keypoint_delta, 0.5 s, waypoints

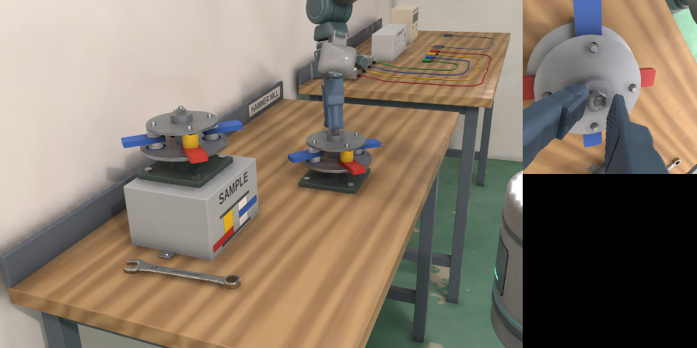R 143 395 1198, 2 95 -32, 8 -32 -94, 24. Camera 530, -2 39 92, 100 4 0

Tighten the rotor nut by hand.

R474501480533500524606499583
